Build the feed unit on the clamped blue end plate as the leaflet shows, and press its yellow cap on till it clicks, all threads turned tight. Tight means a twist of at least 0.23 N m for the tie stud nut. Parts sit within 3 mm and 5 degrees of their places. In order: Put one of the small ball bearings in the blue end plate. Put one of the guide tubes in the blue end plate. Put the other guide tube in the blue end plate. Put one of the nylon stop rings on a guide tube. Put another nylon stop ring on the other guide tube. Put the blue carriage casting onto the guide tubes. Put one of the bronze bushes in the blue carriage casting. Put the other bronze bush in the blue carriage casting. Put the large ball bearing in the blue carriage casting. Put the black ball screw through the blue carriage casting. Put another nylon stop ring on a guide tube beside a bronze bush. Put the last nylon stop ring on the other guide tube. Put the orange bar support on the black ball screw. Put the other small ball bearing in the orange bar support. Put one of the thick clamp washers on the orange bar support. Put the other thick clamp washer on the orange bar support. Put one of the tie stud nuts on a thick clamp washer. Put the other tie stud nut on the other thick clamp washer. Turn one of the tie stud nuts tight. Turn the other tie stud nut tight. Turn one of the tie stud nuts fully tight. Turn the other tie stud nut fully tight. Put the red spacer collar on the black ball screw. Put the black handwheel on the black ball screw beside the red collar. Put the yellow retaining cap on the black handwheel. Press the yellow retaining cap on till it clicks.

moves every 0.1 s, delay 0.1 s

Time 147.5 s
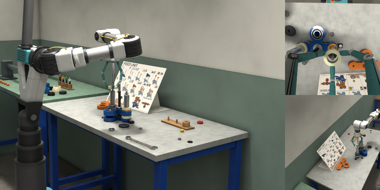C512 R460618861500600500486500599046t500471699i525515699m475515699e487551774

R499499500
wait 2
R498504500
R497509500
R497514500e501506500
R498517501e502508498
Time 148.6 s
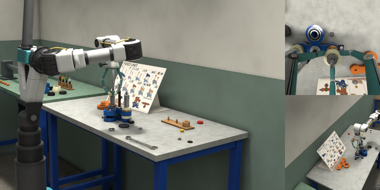C512 R459629861500600500486500599046t500471699i525515699m475515699e487555774

R499534500
R499524500
R498513500
hold
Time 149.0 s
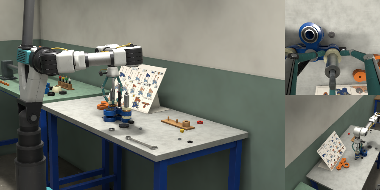C512 R460640861500600500486500599046t500471699i525515699m475515699e488562774

hold
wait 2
Rt500504499i493496498m507496498
R499500500t500501500i500500501m500500501
Rt500499500i501501500m499501500
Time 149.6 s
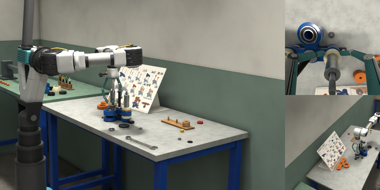C512 R459641861500600500486500599046t500470699i525515699m474515699e488563774

R499497500t500498500i501501500m499501500
R498486501t500498500i501501500m498501500
R498471503t500497500i502501500m498501500
R497454508t500492500i508504500m492504500e496474506
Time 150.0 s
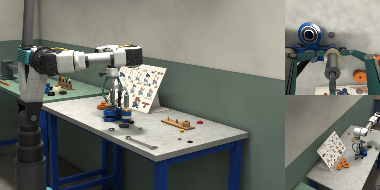C512 R460639861500600500486500599051t500468699i527516699m472516699e488563774

R497441513t500486501i513507500m488507500
R496432517t500483501i516508500m485509500
R496431520t500487500i512506500m488507500
R495439526i507504500
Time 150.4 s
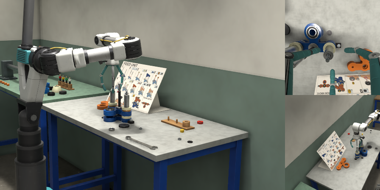C512 R459620866500600501486499599085t500451700i542524699m458524700e487553777

R494453532500499500500t500498500
R492481542
R491508549e487502545
R491532552500499499500
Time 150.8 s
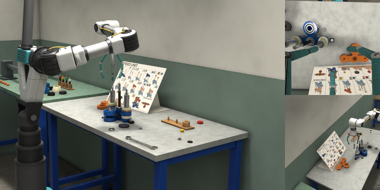C512 R457607877500600501486499599094t500447699i546527699m454527699e483545787

R491545552
R491551549500499499500
R491552549
R492552549501499500500
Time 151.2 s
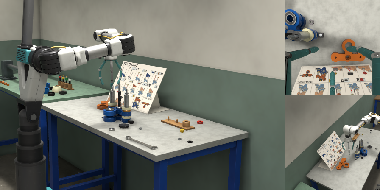C512 R455621894500600499485501599094t500447699i546527699m454527699e478551803

R491552549e479529543
R492550547
R492546543501499499500
R494537533
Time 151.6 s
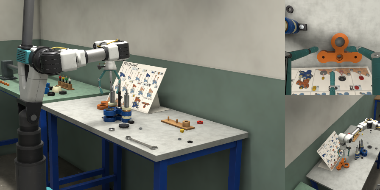C512 R452637908500600499484501599094t500447699i546527699m454527699e471561818

R495527521
R497515511
hold
R499501501
